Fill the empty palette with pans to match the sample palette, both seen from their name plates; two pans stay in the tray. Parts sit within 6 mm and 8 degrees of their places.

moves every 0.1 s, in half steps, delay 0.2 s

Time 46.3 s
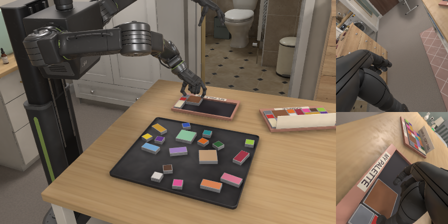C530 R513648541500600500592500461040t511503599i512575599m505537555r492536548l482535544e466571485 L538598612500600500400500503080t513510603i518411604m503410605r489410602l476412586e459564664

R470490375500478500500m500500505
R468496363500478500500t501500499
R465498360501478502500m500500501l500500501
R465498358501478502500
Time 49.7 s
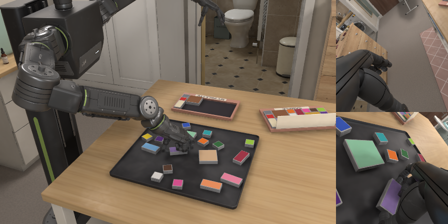C530 R495656460500600500600500509035t513507593i513572593m505536562r492534555l482533550e412579427 L537598612500600500400500503080t513510603i518411604m503410605r489410602l476412586e459564664

R497494499t500508501i500492500
R497482499t500509499i500493499m500500497l501500498
R500466506500502500500m500500497r500500498l500500498
R503452516500504500500t501508499r500500498l500500498
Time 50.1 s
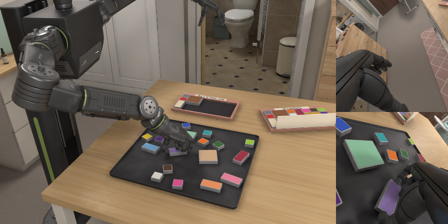C530 R495655460500600500600500509034t513507596i513570595m505536559r492534552l483533548e412579426 L537598612500600500400500503080t513510603i518411604m503410605r489410602l476412586e459564664

R507446542500510500500m500500497r500500498l500500498
R514450573500516500500
R520462605500520500500i501492499m500500498r500500498l500501498
R525478628500524500500t500507499m500500498
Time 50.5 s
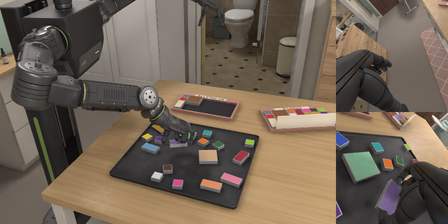C530 R496648465500600500600500505033t513508595i512571595m505537556r492533550l482533545e413577427 L537598612500600501400500503080t513510603i518411604m503410605r489410602l476412586e459564664

R527488640499526498500
R528496644499526498500m500501498r500501499l500501499e626500570
R526498647499526498500
R526498647501526497500
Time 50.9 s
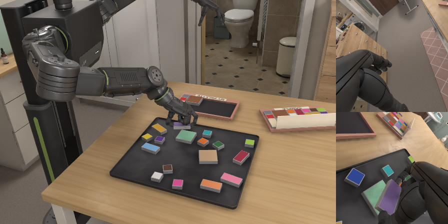C530 R501645486500600500600500491034t513507595i512571595m505537554r492534549l482534544e429577434 L537598612500600501400500503080t513510603i518411604m503410605r489410602l476412586e459564664

R527498649501526497500e623494613
R525498649502526499500r499501499e619472635
R524500645502526499500e610454654
R522504638500524500500e592438664
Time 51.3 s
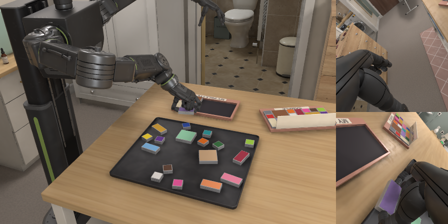C530 R505645509500600500597500477034t513507595i512571595m505538553r492535548l482535543e449576451 L538598612500600501400500503080t513510603i518411604m503410605r489410602l476412586e459564664

R519514616499524498500e572456652
R513526584499520498500e549484619
R508528552499516498500
R502520527
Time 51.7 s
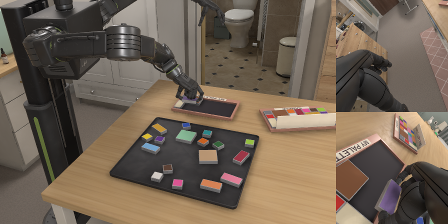C530 R509647529500600500594500465034t513507595i512571595m505538553r491535547l482535543e462569474 L538598613500600500400500503080t513510603i518411604m503410605r489410602l476412586e459564664

R499510511
hold
hold
hold
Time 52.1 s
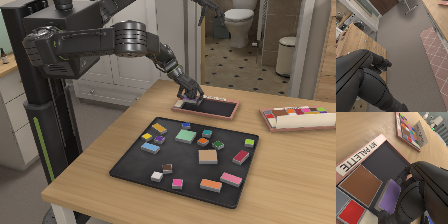C530 R509650533500600499592500461034t513507595i512571595m505538553r491535547l482535543e464570479 L537598612500600501400500503080t513510603i518411604m503410605r489410602l476412586e459564664

R499510498502502499500
R497518499
R497522499
R498520501
R497514503
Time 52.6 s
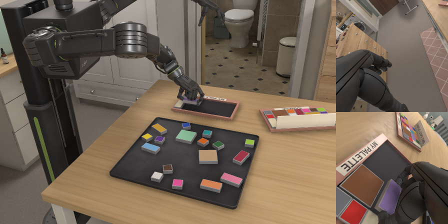C530 R509652533500600500592500460034t513507595i512571595m505538553r491535547l482535543e464572479 L537598612500600500400500503080t513510603i518411604m503410605r489410602l476412586e459564664

R496508508
R496506508
Rt501505500i500494499r500501499
R497500503t501501501i500498500r500501500
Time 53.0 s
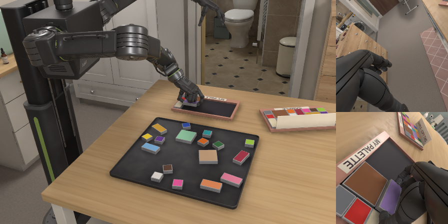C530 R509653533500600500592500460034t512508594i512571595m505538553r491535547l482535543e465573480 L537598612500600501400500503080t513510603i518411604m503410605r489410602l476412586e459564664

R498494501t501499501i500500501r500499500
R498492501t501498502i500501502r500499500
Rt501498503i501501503
Rt500498504i501502504
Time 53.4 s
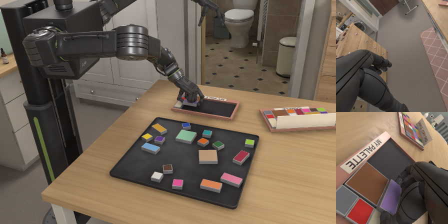C530 R509653534500600500592500460036t511507594i512573596m505538553r491535547l482535543e465572480 L538598612500600500400500503080t513510603i518411604m503410605r489410602l476412586e459564664

Rt501499503
Rt500499502i500500501
Rt500498501
hold
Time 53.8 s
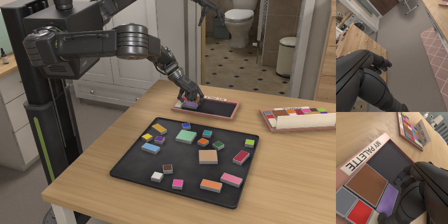C530 R510652534500600500592500460038t512506598i513575600m505538553r491535547l482535543e465572480 L537598612500600500400500503080t513510603i518411604m503410605r489410602l476412586e459564664

R497494499t500497501
R497482497500502500500
R500468485500504500500t500497500
R505456467500508500500i500501500m500499503r500500502l500499502
R514460437500514500500t501499499i500502500m500500505r500499503l500499504
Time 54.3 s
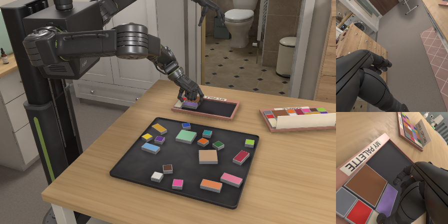C530 R509651534500600500591500460039t512504599i513574599m505538553r491535547l482535543e464571480 L538598612500600500400500503080t513510603i518411604m503410605r489410602l476412586e459564664

R522472407500520500500t501501497i500499497m500499509r500499508l500498507e480474456
R529484384500524500500t501507492i500493492e476476449
R532492373500528500500t501512493i501489493
R532496367500528500500t501511495i501490496
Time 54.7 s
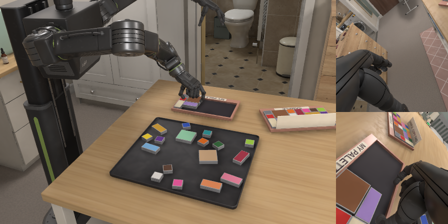C530 R512645524500600500588500453038t513504597i513573598m505536560r492533553l482533549e461566472 L537598612500600500400500503080t513510603i518411604m503410605r489410602l476412586e459564664

R533498364499528498500t500502500i500500499
R533500362497528499500t500503499i501496499m500500499r500500499l501501499
R533500362498530501500t500503499i500498499m500501500r501500500l501500500
R533500362498530501500t499501498i500497499r500500499l500500499
